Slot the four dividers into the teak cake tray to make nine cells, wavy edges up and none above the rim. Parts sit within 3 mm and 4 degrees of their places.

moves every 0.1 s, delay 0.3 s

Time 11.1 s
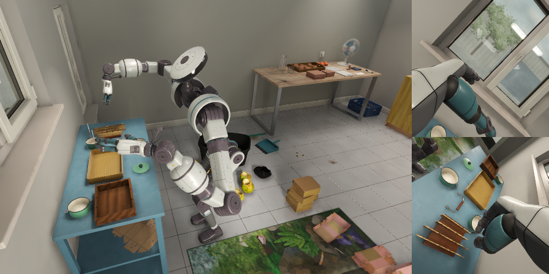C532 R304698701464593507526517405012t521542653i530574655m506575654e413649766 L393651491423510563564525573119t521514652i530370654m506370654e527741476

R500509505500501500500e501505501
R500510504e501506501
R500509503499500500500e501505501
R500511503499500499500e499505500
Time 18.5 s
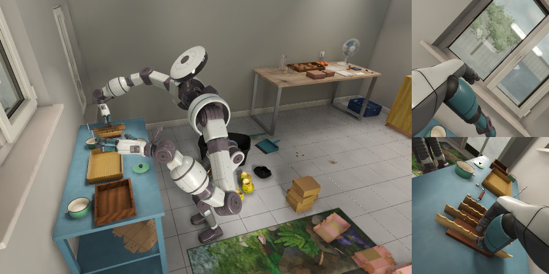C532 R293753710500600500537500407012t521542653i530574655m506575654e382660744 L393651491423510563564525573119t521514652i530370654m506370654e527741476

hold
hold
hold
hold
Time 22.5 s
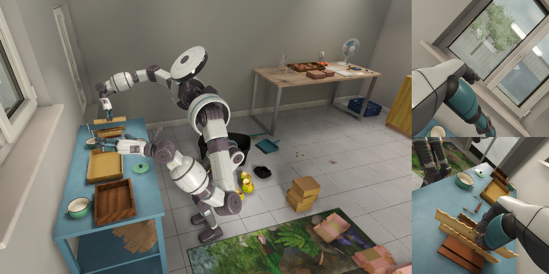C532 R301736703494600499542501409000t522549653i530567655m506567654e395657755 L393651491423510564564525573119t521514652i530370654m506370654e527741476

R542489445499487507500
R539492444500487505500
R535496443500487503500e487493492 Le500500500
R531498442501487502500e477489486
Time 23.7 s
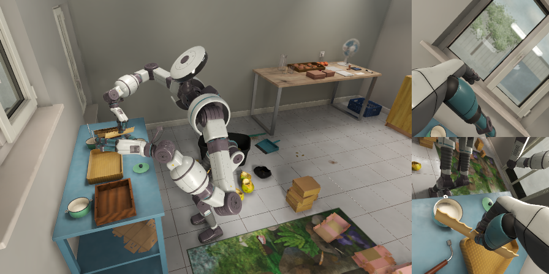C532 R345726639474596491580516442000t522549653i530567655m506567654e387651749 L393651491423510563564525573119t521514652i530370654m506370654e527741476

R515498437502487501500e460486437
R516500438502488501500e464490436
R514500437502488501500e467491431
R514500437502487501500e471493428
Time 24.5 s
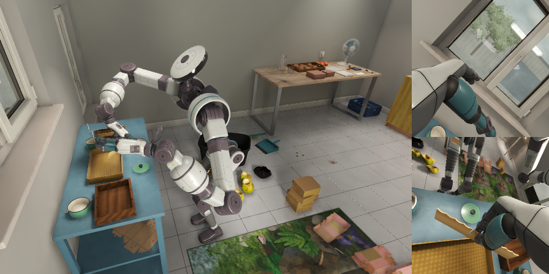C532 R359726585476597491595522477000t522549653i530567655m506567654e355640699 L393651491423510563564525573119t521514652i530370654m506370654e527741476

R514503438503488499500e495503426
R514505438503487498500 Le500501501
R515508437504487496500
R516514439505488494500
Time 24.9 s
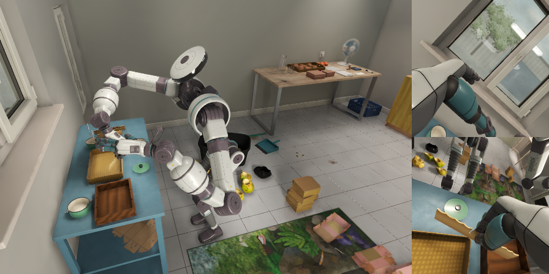C532 R365727560477597492597523495000t522549653i530567655m506567654e348638669 L393651491423510563564525573119t521514652i530370654m506370654e527741476

R516513438505488493500
R517516441504488492500
R517517446504488491500e523526428
R515517453504490492500
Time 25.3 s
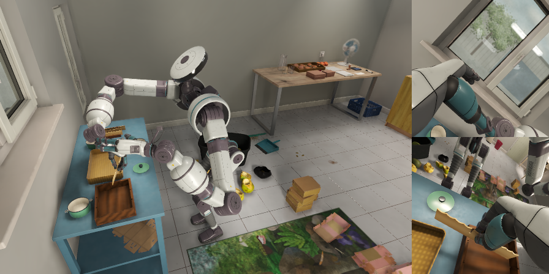C532 R371730535484599494598517513000t522549653i530567655m506567654e349645637 L393651491423510563564525573119t521514652i530370654m506370654e527741476

R512517463503492493500
R510517474501495495500e517528467
R505513486500497498500e510524483
R502509495e504518493
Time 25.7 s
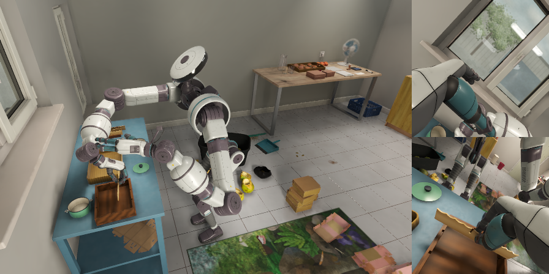C532 R378736513497600500595503530000t522549653i530567655m506567654e357655608 L393651491423510563564525573119t521514652i530370654m506370654e527741476

R500503499500499500500
R500501500500500500500
hold
hold
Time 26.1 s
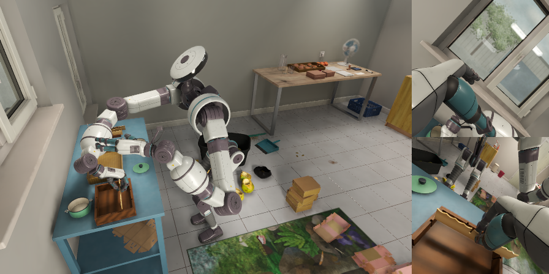C532 R381741505502600501594498535000t522549653i530567655m506567654e362665598 L393651491423510563564525573119t521514652i530370654m506370654e527741476

hold
hold
hold
R500500501
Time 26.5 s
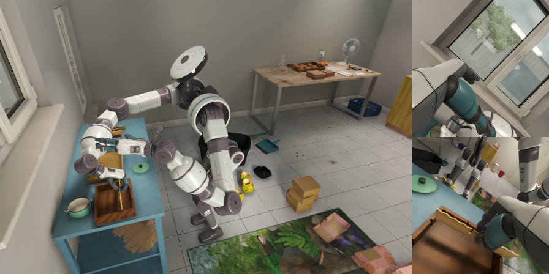C532 R381741505502600501594497535000t522549653i530567655m506567654e362666598 L393651491423510563564525573119t521514652i530370654m506370654e527741476

hold
hold
hold
R499501500
R499502501e499509502
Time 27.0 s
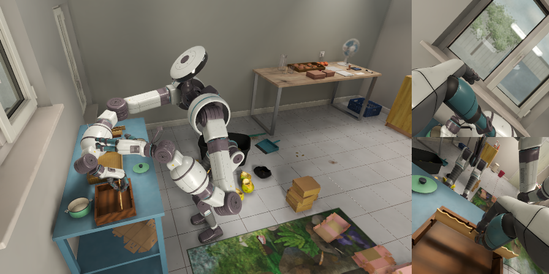C532 R381741505502600501594498535000t522549653i530567655m506567654e362666598 L393651491423510563564525573119t521514652i530370654m506370654e527741476

R499504502501499499500e500514502
R498506504e500516502
R497506504501499499500e501514502
R498507504501499498500e501514502
R499506503e501513501
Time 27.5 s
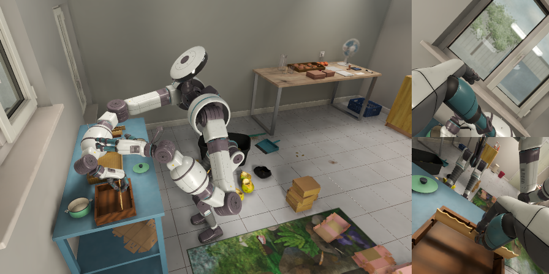C532 R381742506503600502593496536000t522549653i530567655m506567654e362669599 L393651491423510563564525573119t521514652i530370654m506370654e527741476

R499505502e500511501
R499504501e500506500
R500506500e501506499
R500504500
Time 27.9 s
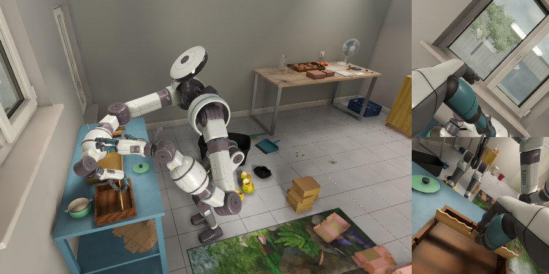C532 R380745507505600503593494537000t522549653i530567655m506567654e362674600 L393651491423510563564525573119t521514652i530370654m506370654e527741476

R500503500
hold
hold
hold
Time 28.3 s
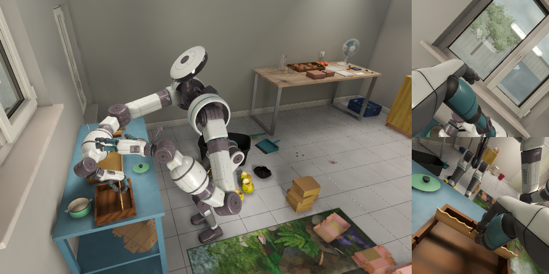C532 R380746507505600503593494537000t522549653i530567655m506567654e363677600 L393651491423510563564525573119t521514652i530370654m506370654e527741476

hold
Re499485497
R501499500e499470493
R500498499e501461491
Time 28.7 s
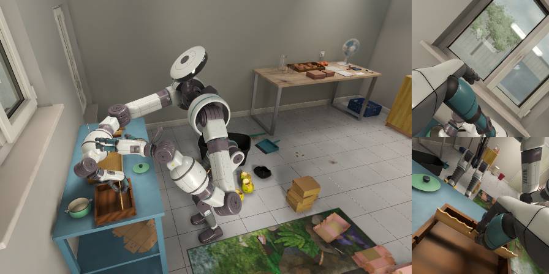C532 R380747507505600503593495537000t522549653i530567655m506567654e363677600 L393651491423510563564525573119t521514652i530370654m506370654e527741476

Re504462488
R500499499e506464488
R500498499e508465487
Re510466487
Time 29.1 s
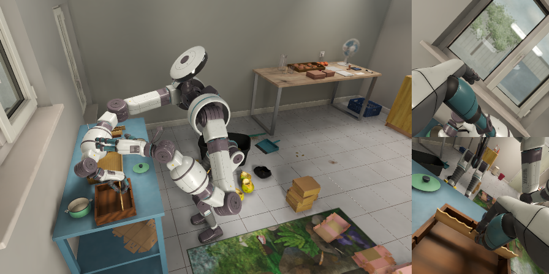C532 R380747507505600503593494537000t522549653i530567655m506567654e363667598 L393651491423510563564525573119t521514652i530370654m506370654e527741476

Re512467486
R500499499e515469483
R500499499500499500500e517471483
R501499498e520472481
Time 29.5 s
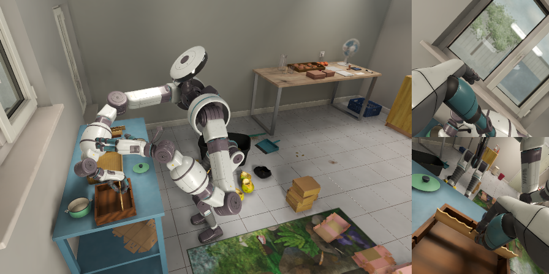C532 R380747507505600503593494536000t522549653i530567655m506567654e366653592 L393651491423510563564525573119t521514652i530370654m506370654e527741476

Re521474481
Re522475480
R501500499499500500500e526475478 Le500501500
Re531471474
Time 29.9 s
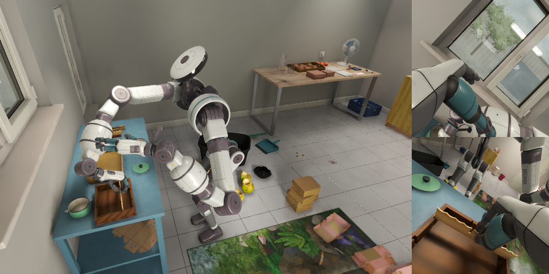C532 R380747508505600504593494537000t523549653i531567655m506567654e372641585 L393651491423510563564525573119t521514652i530370654m506370654e527741476

hold
hold
hold
hold
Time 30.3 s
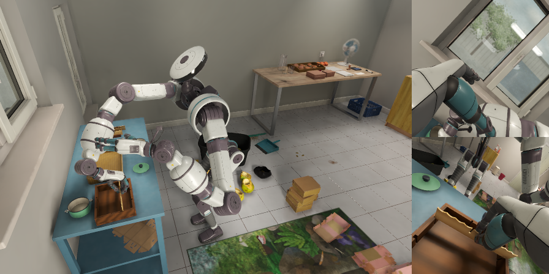C532 R380747507505600503593494536000t523549653i531567655m506567654e381632578 L393651491423510563564525573119t521514652i530370654m506370654e527741476

hold
R500499500
R500498500e497500504
R500496500e494501506
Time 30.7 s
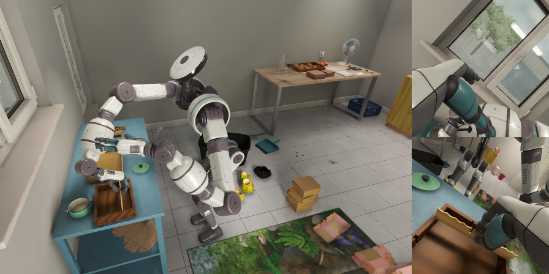C532 R380747507505600503593494536000t523549653i531567655m506567654e382632577 L393651491423510563564525573119t521514652i530370654m506370654e527741476

R500494500e493501507
R500495500e493502507
R500498500e494504505
hold
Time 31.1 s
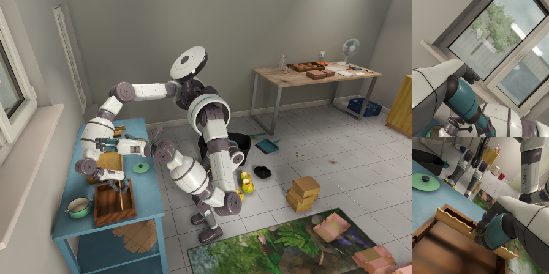C532 R380746507505600503593494537000t523549653i531567655m506567654e381632578 L393651491423510563564525573119t521514652i530370654m506370654e527741476

R500499500
hold
hold
hold
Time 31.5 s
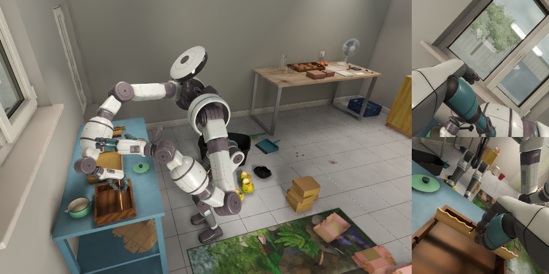C532 R380744507505600503593494537000t523549653i531567655m506567654e379633580 L393651491423510563564525573119t521514652i530370654m506370654e527741476

R500501500501500499500e497506502
R499502500501500498500e495511501
R499503500501500498500e493513502
R499503500501500498500e494513503
R500505501e494512503
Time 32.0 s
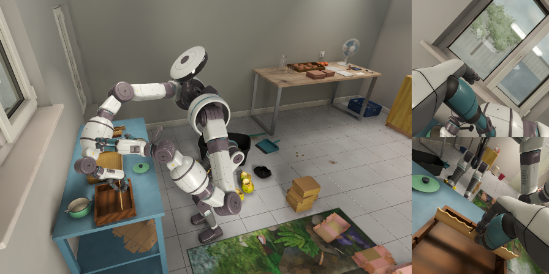C532 R380744507505600503593494537000t523549653i531567655m506567654e378633581 L393651491423510563564525573119t521514652i530370654m506370654e527741476

R499505501e493512504
R500505501e493511504
R500503500e495508503
hold
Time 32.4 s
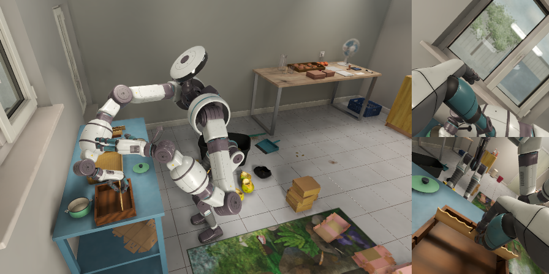C532 R380746507508600505593491536000t523549653i531567655m506567654e376638582 L393651491423510563564525573119t521514652i530370654m506370654e527741476

hold
hold
R500501501
R500503501e495507504
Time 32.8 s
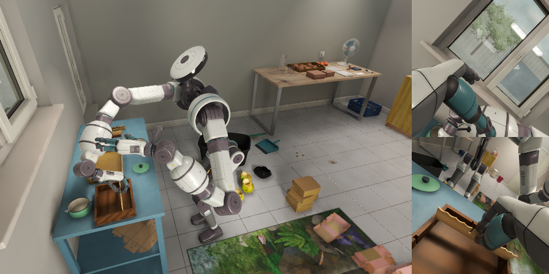C532 R380747507508600505593491537000t522549653i531567655m506567654e374642583 L393651491423510563564525573119t521514652i530370654m506370654e527741476

R500507501499500499500e493512505
R499512501e492517507
R499516501e493519507
R500519501499500500500e493522505
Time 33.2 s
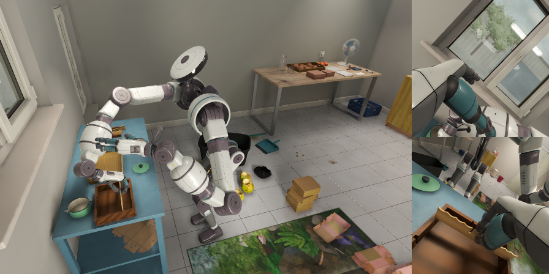C532 R380747507508600505593491537000t522549653i530567655m506567654e373642584 L393651491423510563564525573119t521514652i530370654m506370654e527741476

R499517501e494520505
R500520501e495522503
R500517500e496519503
R500513500e497514502
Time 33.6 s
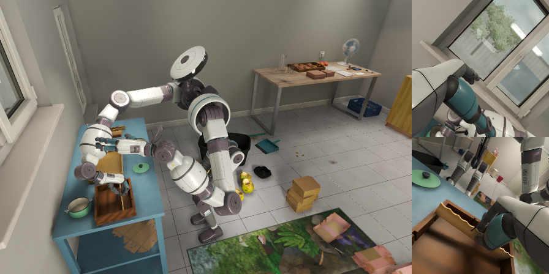C532 R380752507509600503593491537000t523550653i530567655m506567654e371649586 L393651491423510563564525573119t521514652i530370654m506370654e527741476

R500509500e498509502
hold
hold
hold
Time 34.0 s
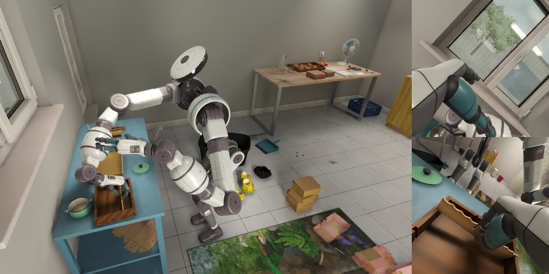C532 R380755507509600503592491537000t524550653i530567655m506567654e369655588 L393651491423510563564525573119t521514652i530370654m506370654e527741476

hold
hold
hold
hold
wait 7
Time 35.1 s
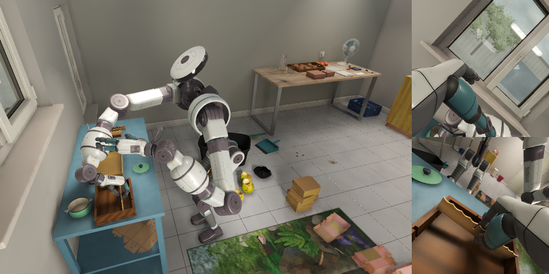C532 R380756507509600503593491537000t524550653i530567655m506567654e369655588 L393651492423510563564525573119t521514652i530370654m506370654e527741476

hold
hold
hold
hold
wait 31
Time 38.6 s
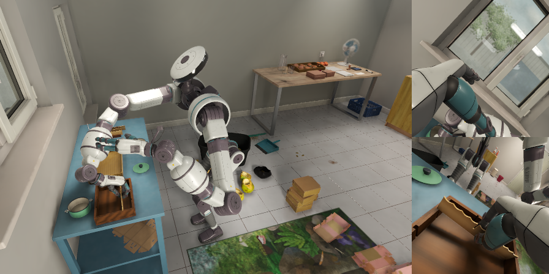C532 R380756507509600503593491537000t524550653i530567655m506567654e369655588 L393651492423510563564525573119t521514652i530370654m506370654e527741476

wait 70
R500503500t502518493i499488495m500494497
R500500501t501508497i500494498m500497499e497503504
R500500501t500499500i500499500m501500500e496505506
Ri500501500m500501500e496508505
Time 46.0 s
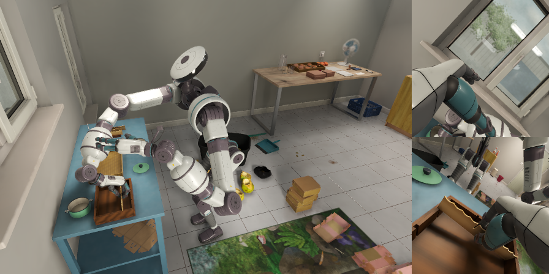C532 R380756507509600503593491537000t524550652i530567655m506567654e369655588 L393651491423510563564525573119t521514652i530370654m506370654e527741476

R500500500
R500499499502500501500t500500499i500501500m500501500e500507501
R501496499505501503500t500499500i500502500m500502500e501509498
R502494498507502504500t500494500i500506499m500506500e503509495
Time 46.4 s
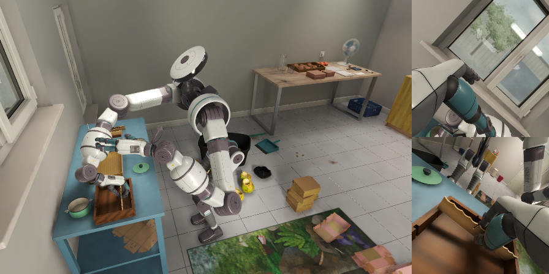C532 R380755508509600503592491537000t524548653i531568656m506568654e367657590 L393651491423510563564525573119t521514652i530370654m506370654e527741476

R502491498508502505500t499493501i499506499e505507493
R501492498508502505500t498495500i499504499m500503500e506508492
R501495499506501503500t498499500e505507493
R500498500504500502500i500499500e503506497
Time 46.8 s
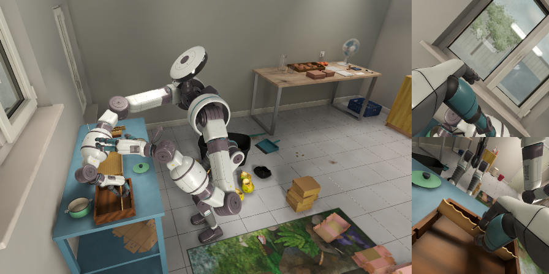C532 R380754507505600508593492535005t524546653i531571655m506571654e368660589 L393651491423510563564525573119t521514652i530370654m506370654e527741476

hold
hold
hold
hold
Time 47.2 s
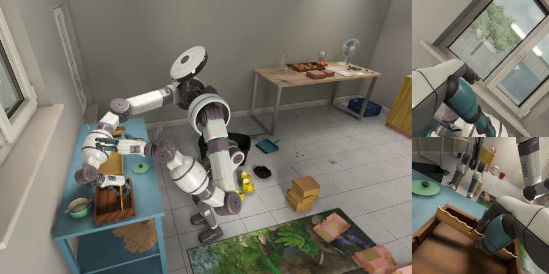C532 R380751507501599517594494533013t522542653i530575655m506574654e370663587 L393651491423510563564525573119t521514652i530370654m506370654e527741476

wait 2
Rt500502500i500496500m500497500
Rt500504500i500495500m500496500
Ri500494500m500496500
Rt499503500i500494500m500495500
Rt499503500i500495499m500496500
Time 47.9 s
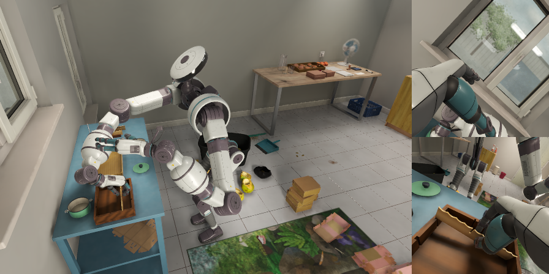C532 R380751507500599517594494533012t522542653i530574655m506574654e370663587 L393651491423510563564525573119t521514652i530370654m506370654e527741476

Rt500503500m500495500
Rt500503499i500496499m500500499
Rt501512496i499491497m500498498
Rt502520492i499486494m500495497
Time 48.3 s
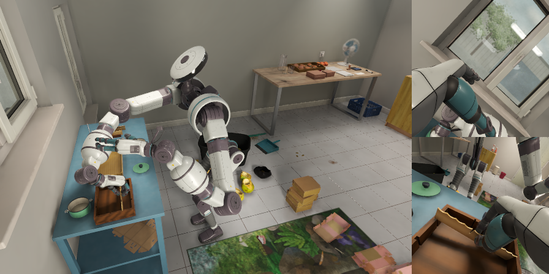C532 R380751507500599517594494533002t521546653i530567655m506568654e370663587 L393651491423510563564525573119t521514652i530370654m506370654e527741476

Rt503522491i499485493m500494497
Ri499484494
Rm501494497
Rt503520492
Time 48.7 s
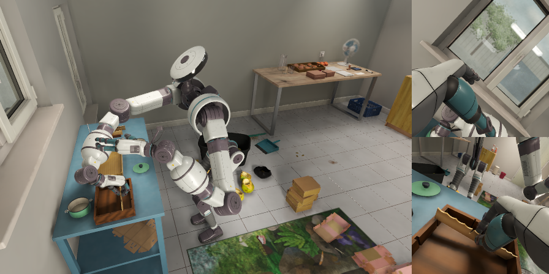C532 R380751507500599517594494533000t521548653i529566655m506567653e370663587 L393651491423510563564525573119t521514652i530370654m506370654e527741476

Rt503521492i501484493
hold
hold
hold
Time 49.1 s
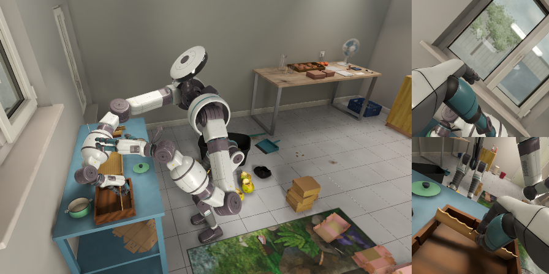C532 R380751507500599517594494533000t521548652i528565655m506566653e370663587 L393651491423510563564525573119t521514652i530370654m506370654e527741476

Rt503521492i498489496m500495498
hold
hold
Rm500494497
Rt502520492
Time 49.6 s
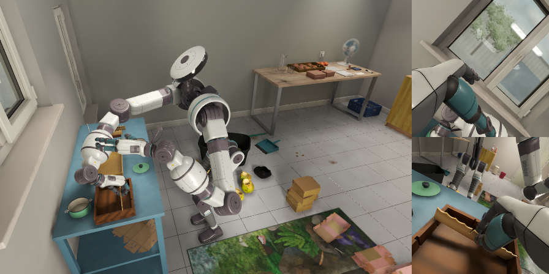C532 R380751507500599517594494533000t522548652i530566655m506566654e370663587 L393651491423510563564525573119t521514652i530370654m506370654e527741476

Ri500488495
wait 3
Re499504503
R500499500499500499500
R500498501498501498500e494507508
R499495501497501498500e492507512
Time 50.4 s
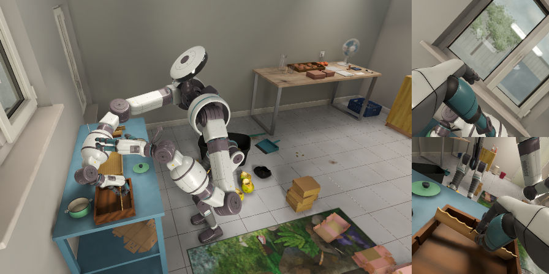C532 R380751507500599517594494533000t522548652i531566655m506566654e370663587 L393651491423510563564525573119t521514652i530370654m506370654e527741476

R499494502495500497500e490506516
R499491502493500496500e488505518
R499490503493501496500e487506520
R499490502493501496500e488508520
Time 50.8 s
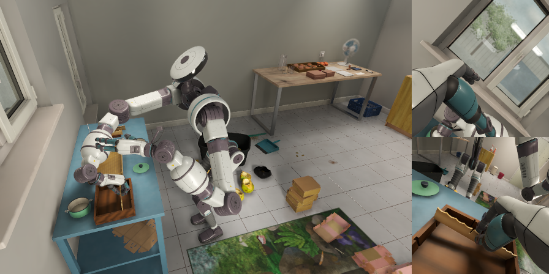C532 R380750507502599515594493533000t522548652i531566655m506567654e368665590 L393651491423510563564525573119t521514652i530370654m506370654e527741476

R499492502494500496500e491508516
R499494501495500497500e493509513
Re497509508
R500498501499501499500
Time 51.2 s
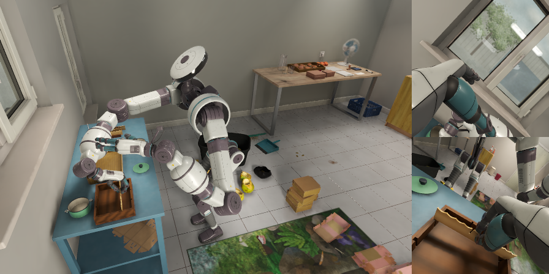C532 R380746508507600505594492533000t522548652i531566655m506567654e363667597 L393651491423510563564525573119t521514652i530370654m506370654e527741476

hold
hold
hold
hold
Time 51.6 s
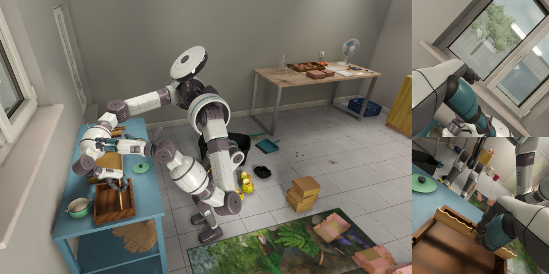C532 R380744508510599500594490533000t522548652i531566655m506567654e361671601 L393651491423510563564525573119t521514652i530370654m506370654e527741476

R500500499e500508500
Re500511500
R500502499500499499500
R499502500e502510500
R500505500
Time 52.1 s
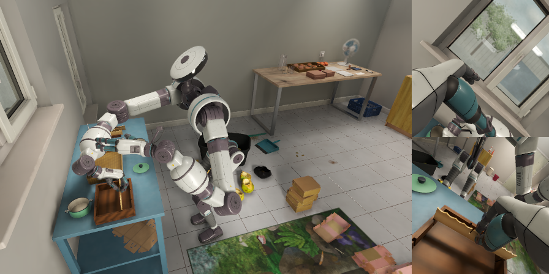C532 R380744508510599500594490533000t522548652i531566655m506567654e361672602 L393651491423510563564525573119t521514652i530370654m506370654e527741476

R501506500
R501505500
R500504500
hold
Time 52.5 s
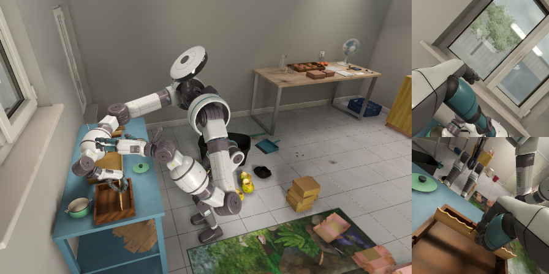C532 R380746507511599500594489534000t522548652i531566655m506567654e361676602 L393651491423510563564525573119t521514652i530370654m506370654e527741476

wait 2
R500501500
R500503500
R500507500
R500511500500501500500
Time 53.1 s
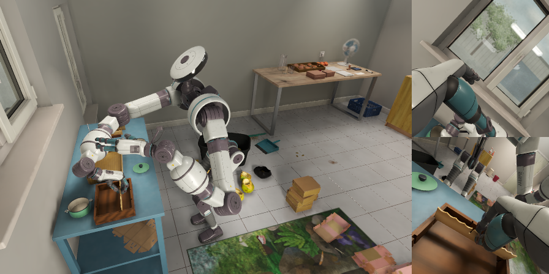C532 R380747507511599500594489534000t522548652i531566655m506567654e362677601 L393651491423510563564525573119t521514652i530370654m506370654e527741476

R500514500e502515501
R500516501e503520502
R500516501e504519501
R500513500
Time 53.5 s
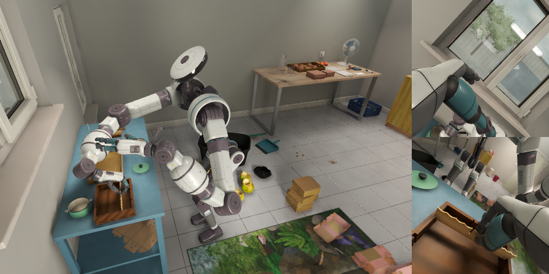C532 R380749507511599500594489533000t522548652i531566655m506567654e362678601 L393651491423510563564525573119t521514652i530370654m506370654e527741476

R500509500
R500505500
hold
hold
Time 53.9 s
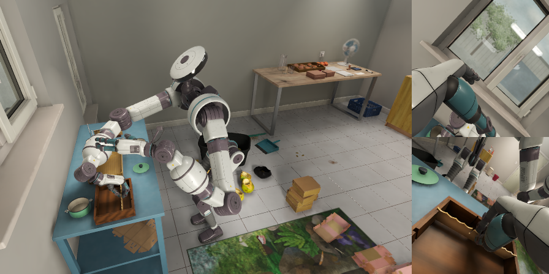C532 R380755507511599500594489533000t522548652i531566655m506567654e363685601 L393651491423510563564525573119t521514652i530370654m506370654e527741476

R500501500t502515495i499491497m500495498
R500500500t501505498i500497499m500498499
Rt500499500i500501500m500501500
R500500500
R500498500i500501500m500501500
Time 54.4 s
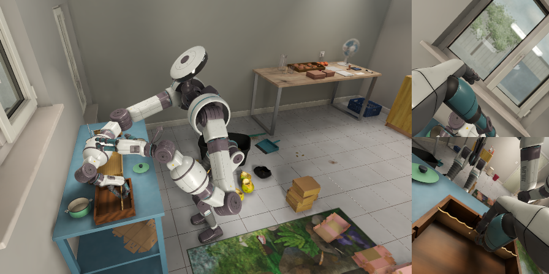C532 R380756507511599500594489533000t522548652i531566655m506567654e364686601 L393651491423510563564525573119t521514652i530370654m506370654e527741476

R500494500t500499500i500501500m500501500
R500485500t500497500i500503500m500503500
R500477501500501500500t500494500i500506499m500505500
R498473505500502501500i499506499m500505500
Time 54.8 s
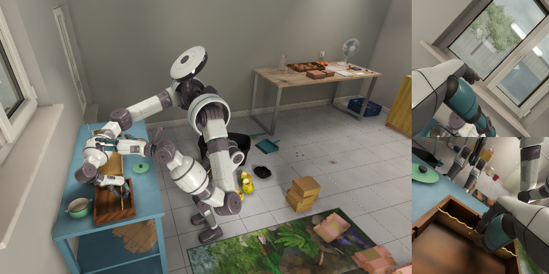C532 R380756507511599500594490533001t522546653i531567655m506568654e364685601 L393651491423510563564525573119t521514652i530370654m506370654e527741476

R496474511499503502500t500498501
R492478521498505505500
R488483532497507507500
R483487545496510509500
